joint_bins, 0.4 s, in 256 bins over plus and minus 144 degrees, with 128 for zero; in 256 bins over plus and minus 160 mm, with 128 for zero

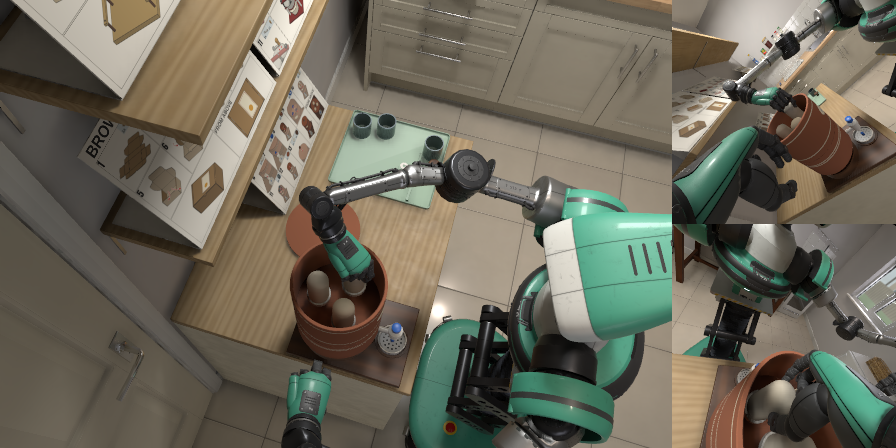R joints 109 2 -93 40 139 -111 -100, 480 18 339, 0 0 -100, -86 50 0, 28, tips 14 17 124, 15 75 125, 6 45 63, -10 42 56, -22 42 51. L joints 70 56 -25 81 114 -100 -60, 485 298 388, 19 -25 -95, -4 97 -26, 24, tips 15 -27 124, 23 -67 125, 6 -66 125, -10 -40 66, -22 -40 59. Torso joints 312. Base. Camera 382 484 1556, 13 -42 -90, -96 -29 0

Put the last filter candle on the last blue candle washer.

128 129 128 129 128 129 128 34 128 128 128 128 128 128 128 128 128 128 128 128 128 128 128 128 128 128 128 128 128 128 63 128 128 128 128 128 128 128 128 128 128 128 128 128 128 128 128 128 128 128
